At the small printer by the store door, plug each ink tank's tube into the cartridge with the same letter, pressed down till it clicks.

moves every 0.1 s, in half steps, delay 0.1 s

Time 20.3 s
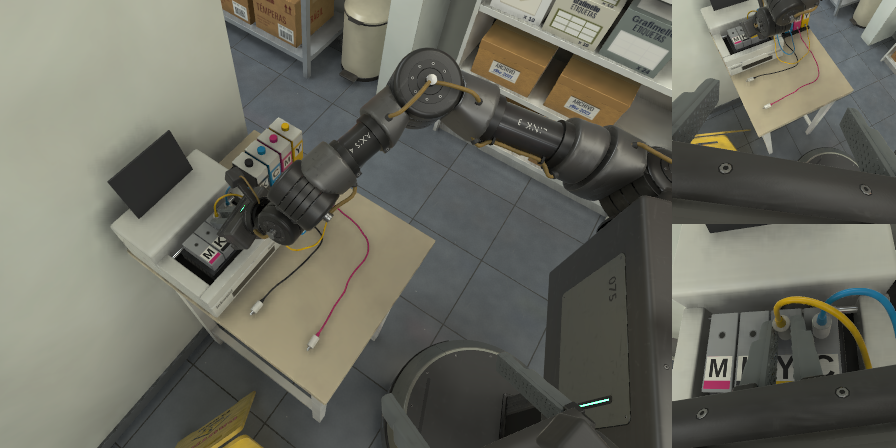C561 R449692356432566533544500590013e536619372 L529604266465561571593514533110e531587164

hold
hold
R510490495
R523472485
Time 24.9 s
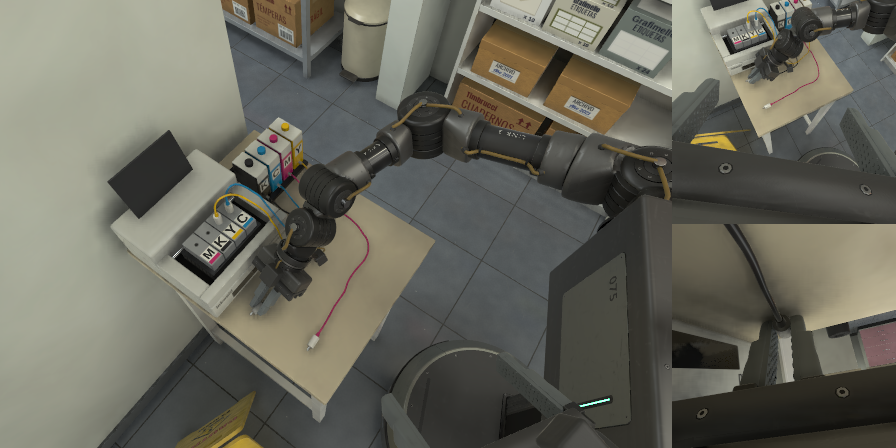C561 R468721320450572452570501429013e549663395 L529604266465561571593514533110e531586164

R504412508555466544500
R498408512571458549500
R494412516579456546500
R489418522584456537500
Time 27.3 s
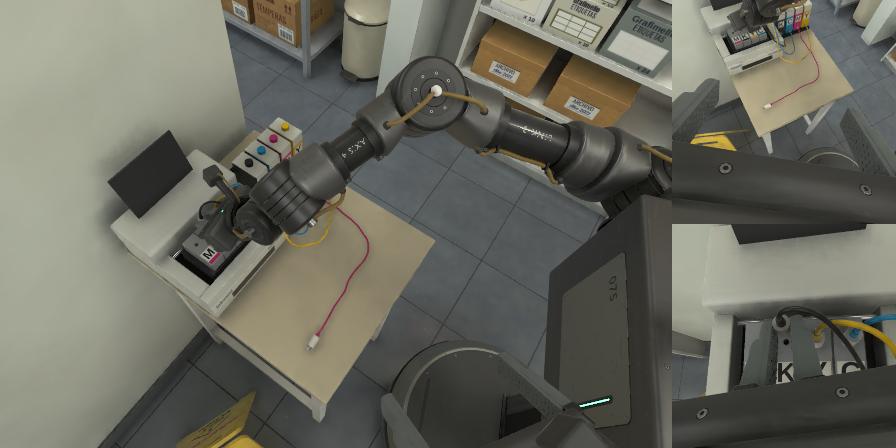C561 R444686351435570531544500590013e535615363 L529604266465561571593514533110e531586164

R501520496
R500520500
R500522500
R501528498
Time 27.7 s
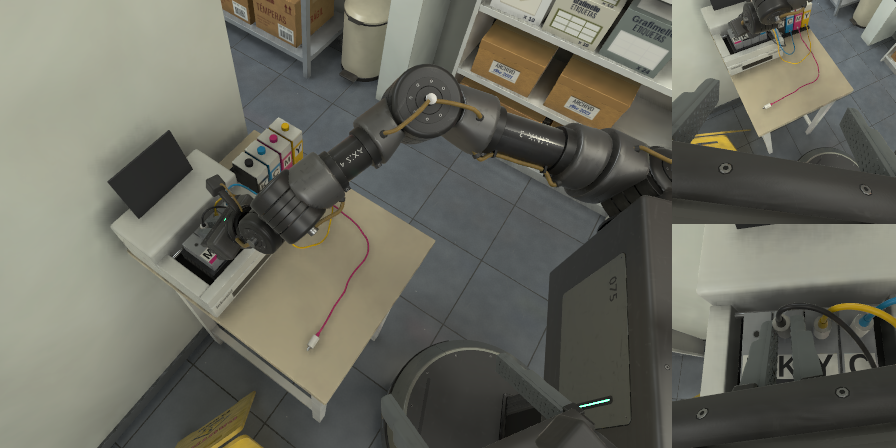C561 R445690349435569532544500590013e534618362 L529604266465561571593514533110e531586164

R500534497
R498532499
R500526500
hold
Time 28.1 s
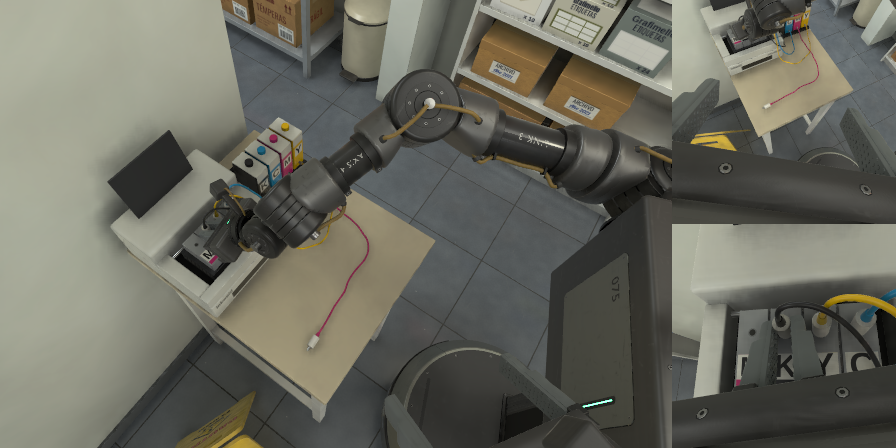C561 R445692349434568532544500590013e533620362 L530604266465561572593514533110e531586164

hold
R500510500
R500500500
R501496498
hold
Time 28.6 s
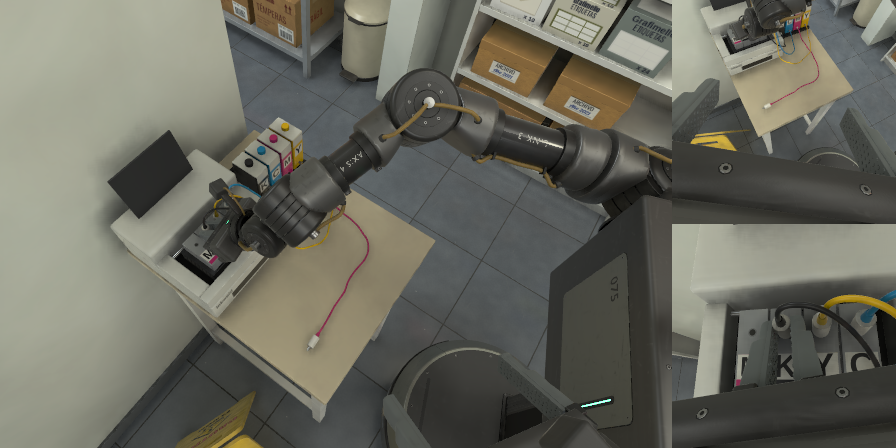C561 R445692349435569532544500590013e534619362 L529604266465561571593514533110e531587164

hold
hold
R501496498500500500510
R501496498500500500507
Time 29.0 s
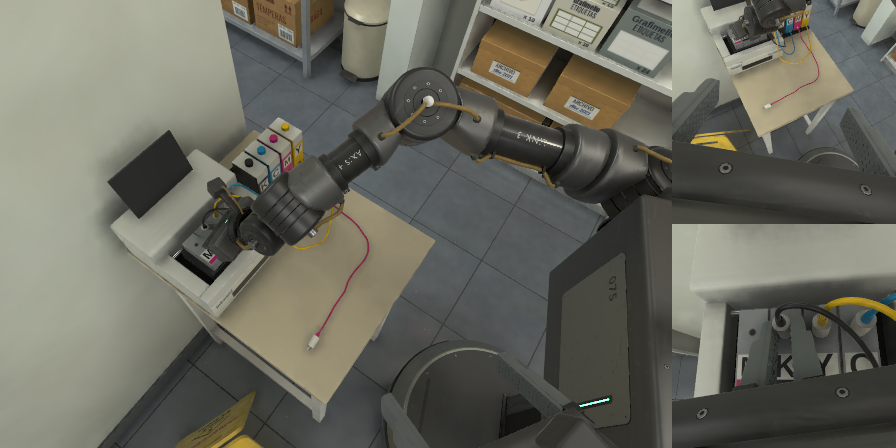C561 R445692349435570531544500590013e534619362 L529604266465561571593514533110e531586164

hold
hold
R510490495
R523472485
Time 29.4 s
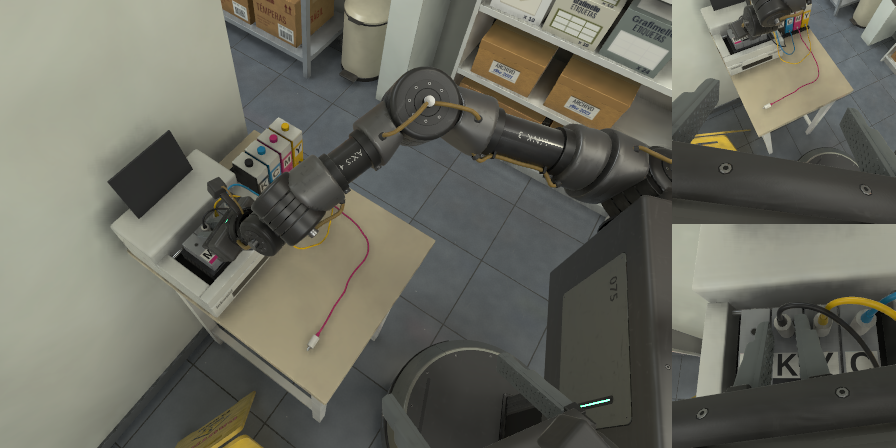C561 R445692349435569531544500590020e534619362 L529604266465561571593514533110e531586164

R545454465489504504500
R569448443468512513500e523452535
R582456431446520517514e527464557
R581476429426526519500e526490574
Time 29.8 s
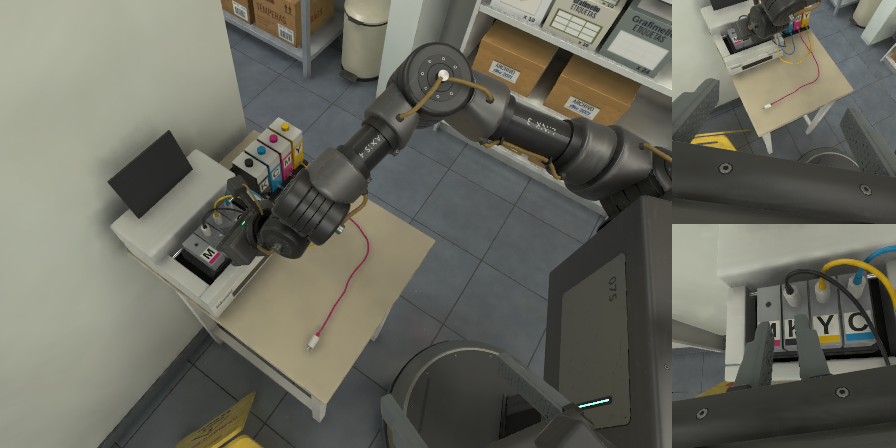C561 R455683341433570525547514587020e536612366 L529604266465561572593514533110e531587164

R577496431415530514500
R575512433408532506500
R575524433407534495500
R576534436407534487500
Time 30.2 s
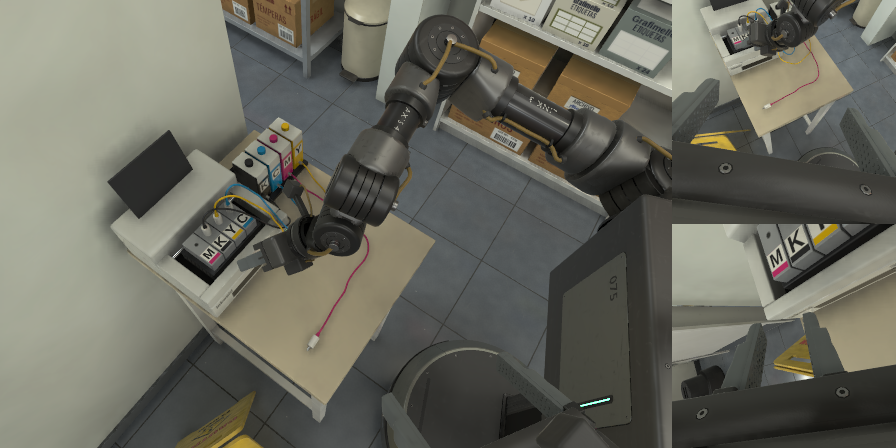C561 R470682327429571499559560553034e541614381 L529604266465561571593514533110e531586164

R574542437409534478500e521574565
R572550443414534469500
R569558446419534460500
R568566450422534453500
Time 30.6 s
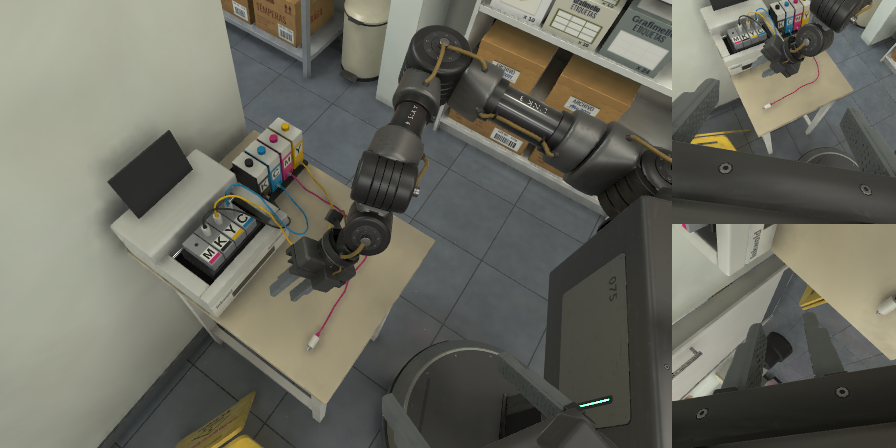C561 R485691315438572471576565497034e545627393 L529604266465561571593514533110e531587164

R562572455427534446500
R552576463437534441500
R535572474450530445500e518578513
R521562484463522453500e515560507
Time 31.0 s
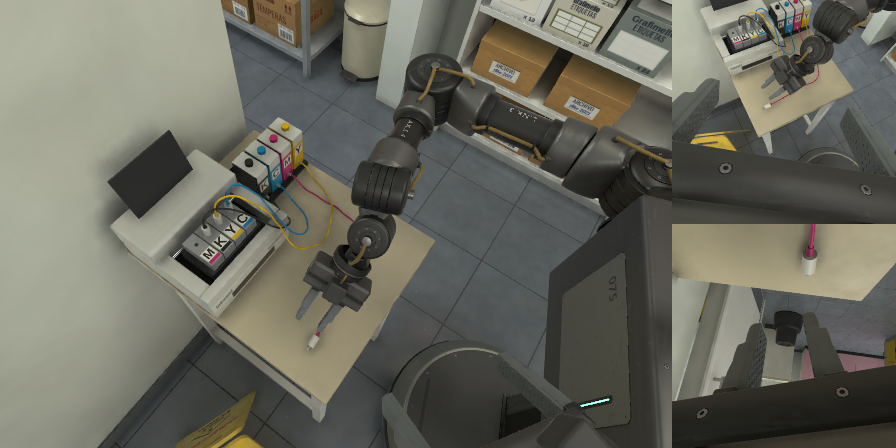C561 R496705307455574449587522456034e549646400 L529604266465561571593514533110e531587164

R508542494478514471500e510538503
R504520498489506485500e504516501
hold
hold
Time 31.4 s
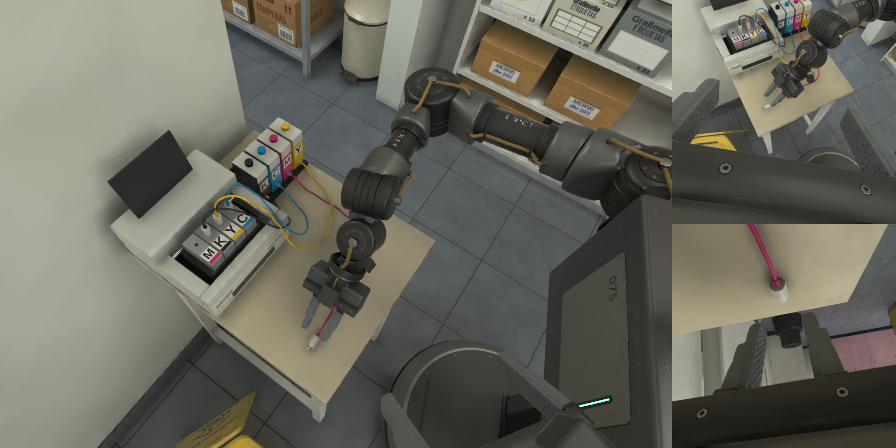C561 R498712306464574443585500447034e551655401 L529604266465561571593514533110e531586164

hold
R496518492
R493536486
R495544488
R495540493
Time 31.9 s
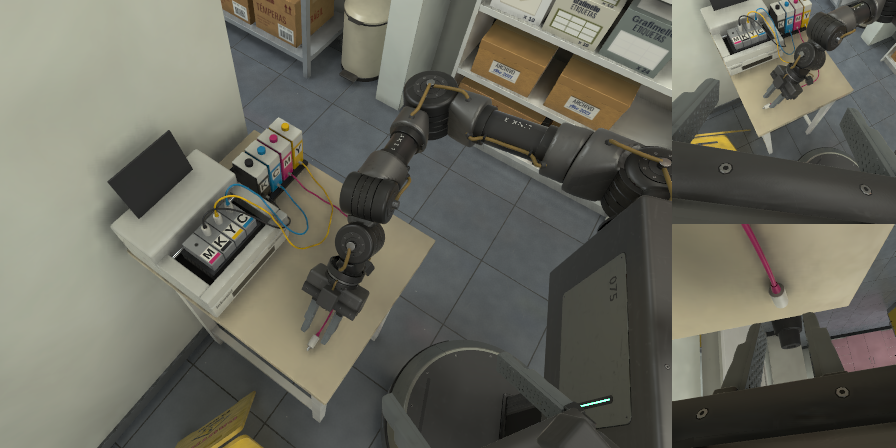C561 R497715304464574442585500447034e550657399 L529604266465561571593514533110e531586164

R500532497
R500524500
hold
R500504500
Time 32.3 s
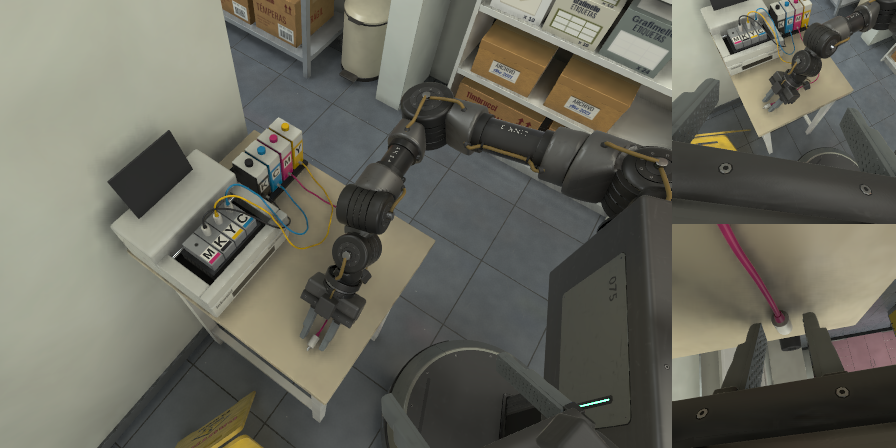C561 R497722304464574443585500447034e551662398 L529604266465561571593514533110e531586164

hold
R501500498500500500466
hold
hold
hold
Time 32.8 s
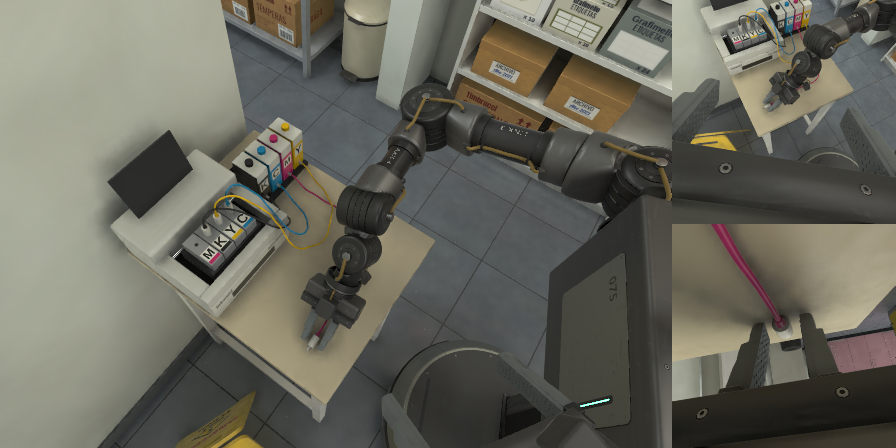C561 R497722303464574443585500447022e551662398 L529604266465561571593514533110e531586164

hold
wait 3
R495472503500500503500
R488444505505498507500
R473416514518488525500e483426501
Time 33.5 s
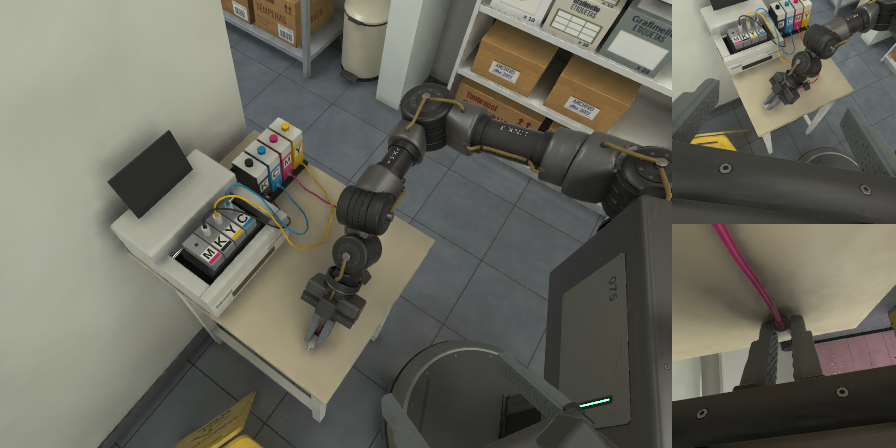C561 R497721304464573443585500447013e551662398 L529604266465561571593514533110e531587164

R459406520535476545500
R447408529549470557500
R443418530557468556500
R439428535565468553500
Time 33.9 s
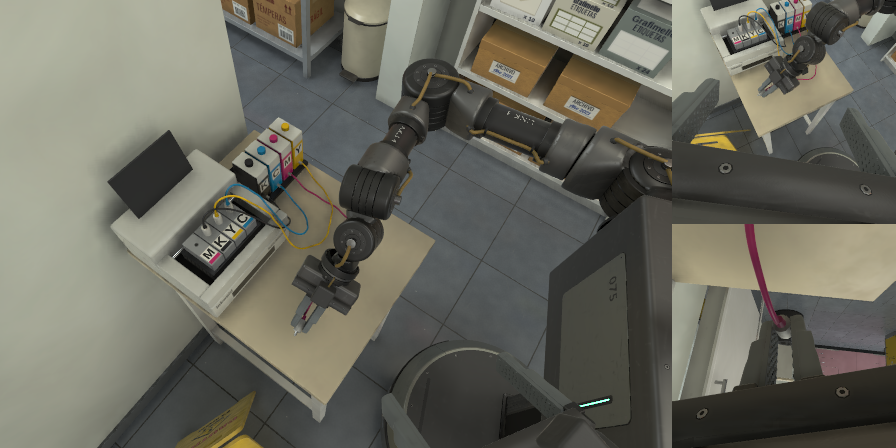C561 R489703307451573452587533462013e547646398 L529604266465561571593514533110e531587164

R435434537571470547500
R431438541576470541500e476404445
R428442544579470533500
R426448547583470526500
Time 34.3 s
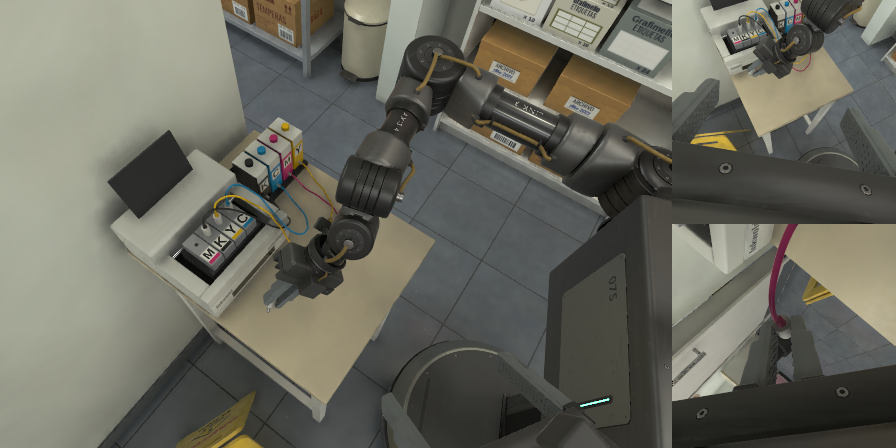C561 R476690315435572474573568505013e543628390 L529604266465561571593514533110e531587164

R425454549585470517500
R424460553587470508500
R424468556587472500500
R424480559586474491500e483460402
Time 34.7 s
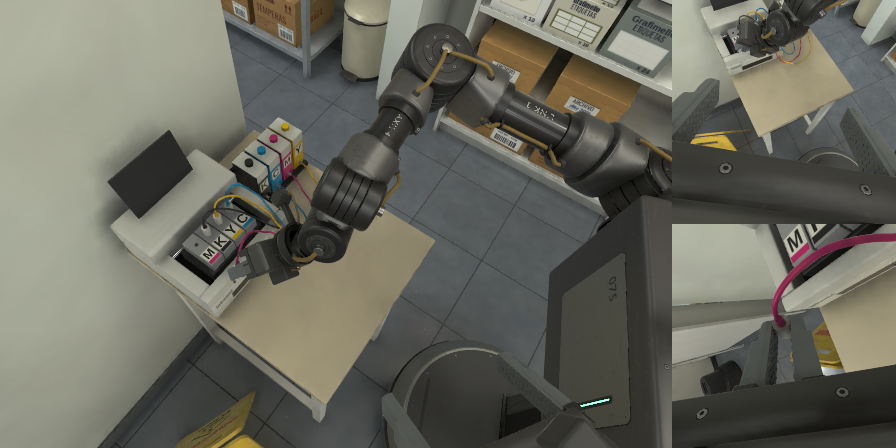C561 R461680324429570501557558559013e539614376 L529604266465561571593514533110e531587164

R424492562581474485500e480478397
R427508564567480483500
R433528564549486486500
R452542551526492491500
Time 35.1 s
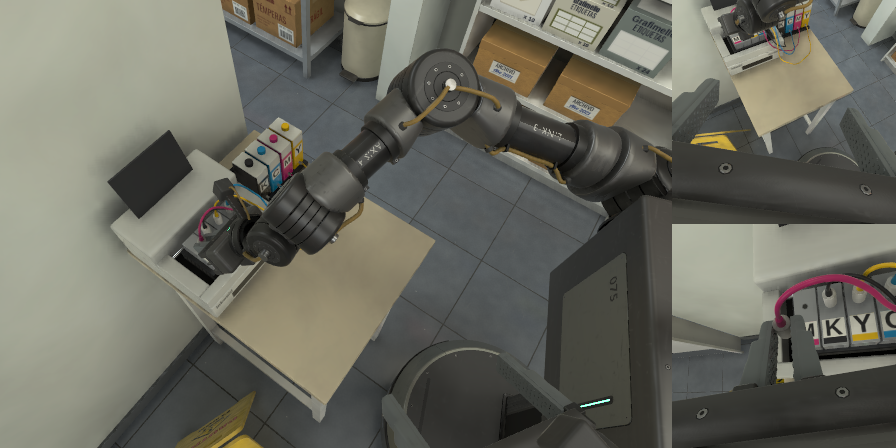C561 R446678337432569527546512588013e535609357 L529604266465561571593514533110e531586164

R473546535
R490532515
R498512506
hold
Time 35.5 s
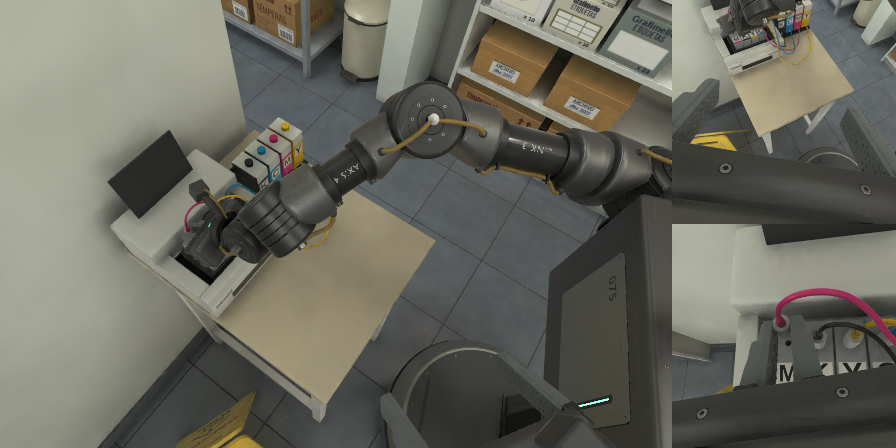C561 R439685344434568532544500590013e533616353 L529604266465561571593514533110e531586164

hold
hold
hold
R504512495
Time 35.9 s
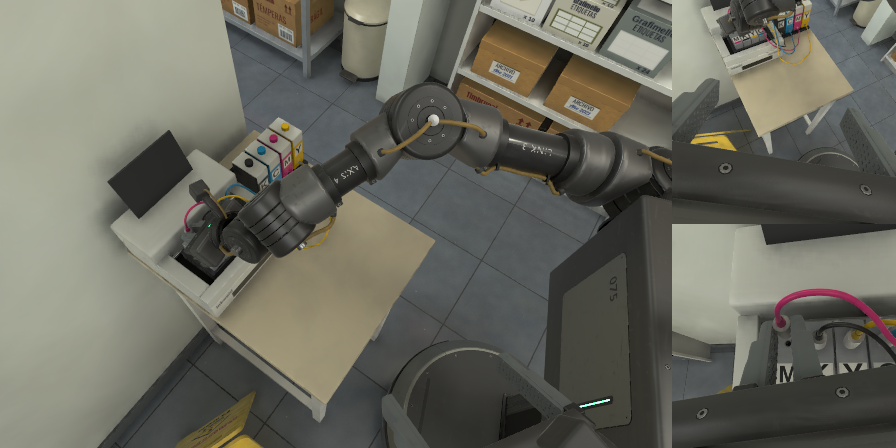C561 R439685344434568532544500590013e533616353 L529604266465561571593514533110e531586164

R508520491
R508524491
R503520497
R500520500
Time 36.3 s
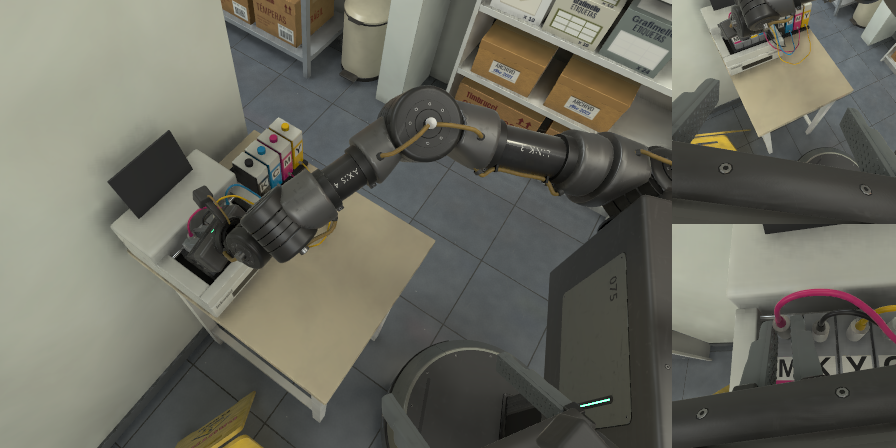C561 R440688343434568532544500590013e532618353 L529604266465561571593514533110e531586164

R500522500
R500530500
R500536500
R500534500
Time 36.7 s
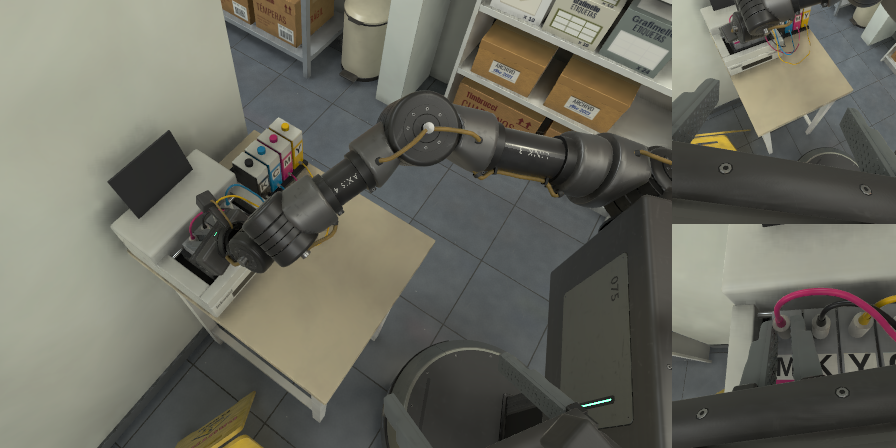C561 R440691343433567533544500590013e532620353 L529604266465561571593514533110e531586164

hold
hold
R500512500
R500500500
R500498500
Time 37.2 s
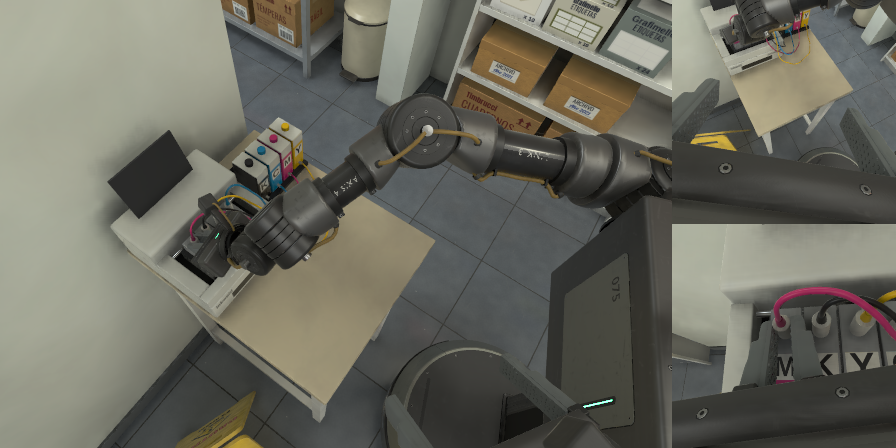C561 R440692343432566533544500590013e532621353 L530604266465561571593514533110e531586164

hold
hold
hold
hold
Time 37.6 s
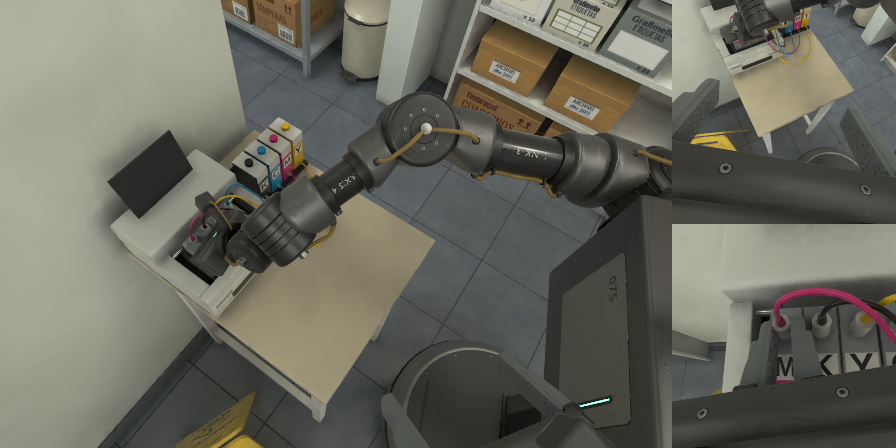C561 R440692343434568532544500590013e532621353 L529604266465561571593514533110e531586164

R503498500500500500510
R503498500500500500506
hold
hold
R500498500
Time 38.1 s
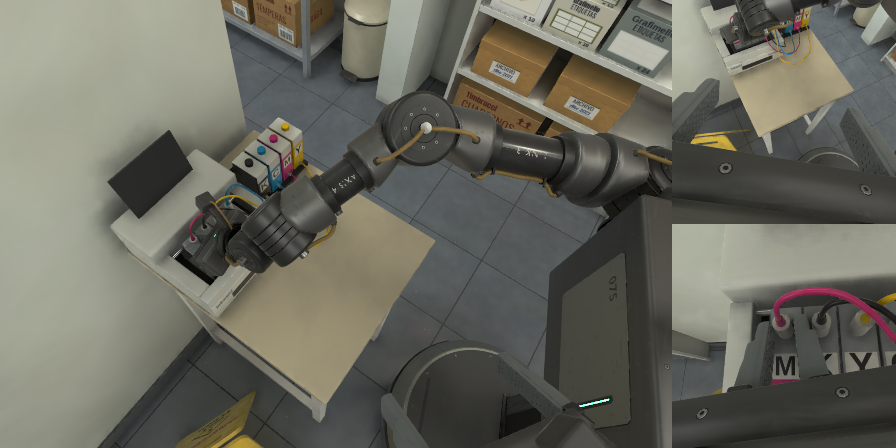C561 R440692343434568532544500590019e532620353 L529604266465561571593514533110e531586164

hold
R505492497
R521474491
R538452480
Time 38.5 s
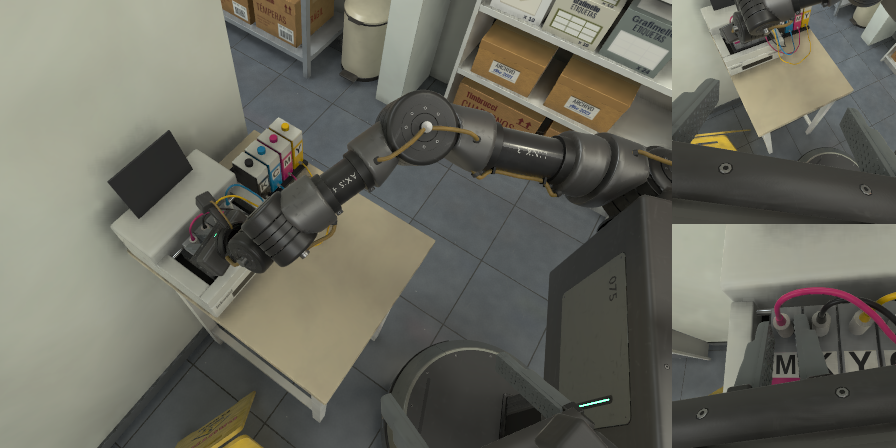C561 R441691342434568532544500590019e532620353 L529604266465561571593514533110e531586164

R554438470
R565432463500500500540e520432501
R570430460e522430495
R570434457e524432487
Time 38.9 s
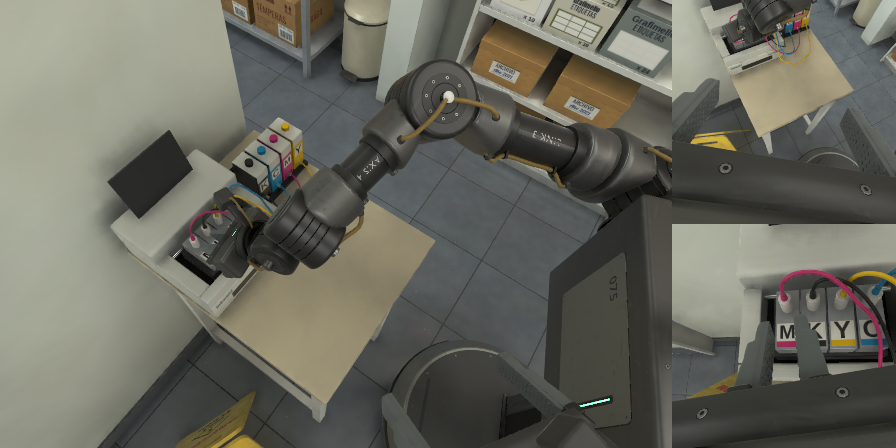C561 R452679336433568532543500590019e535609355 L529604266465561571593514533110e531586164

R573438454e529426475
R566446459e531428466
R552458466e530436465
R535474477e522456471
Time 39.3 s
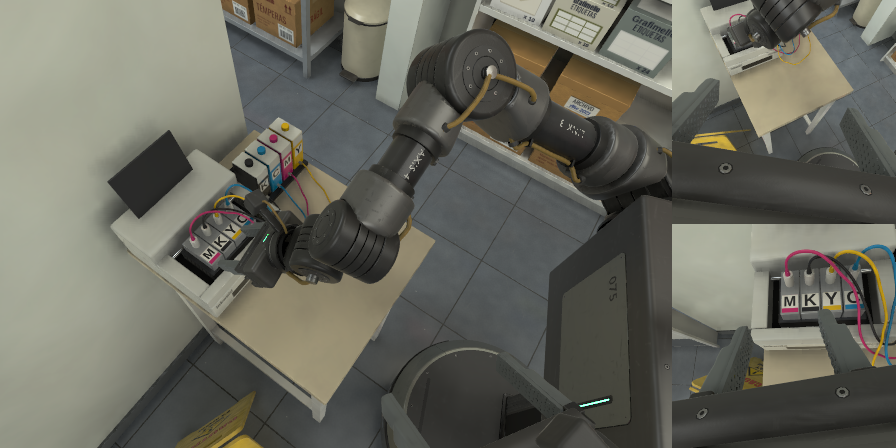C561 R465667328433567532543500590059e541595351 L529604266465561571593514533110e531587164

R516490490
hold
hold
hold
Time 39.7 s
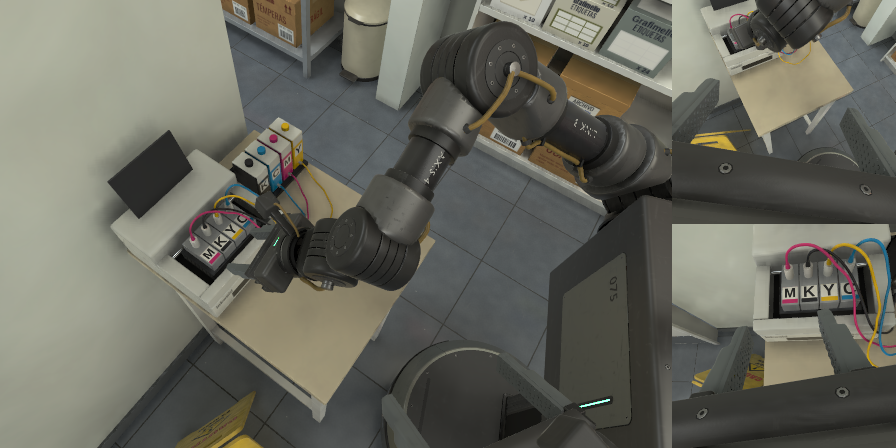C561 R468665326434568532543500590059e544589348 L529604266465561571593514533110e531586164

hold
hold
hold
hold
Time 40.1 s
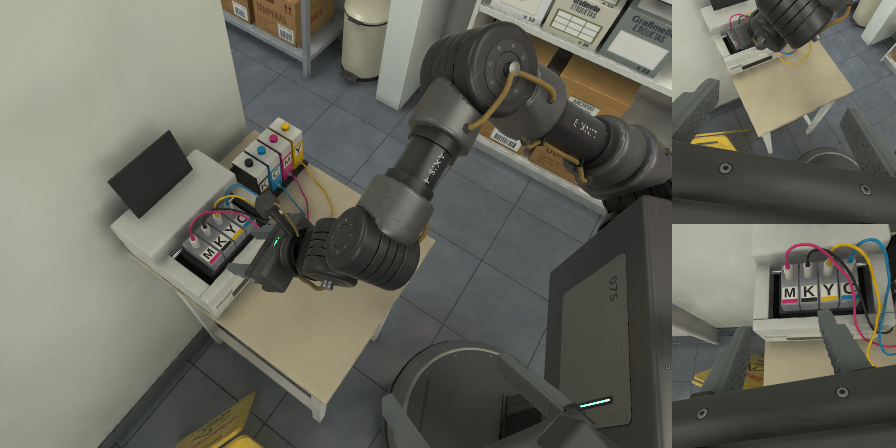C561 R468665326434568532543500590059e544589348 L529604266465561571593514533110e531586164

hold
hold
hold
hold
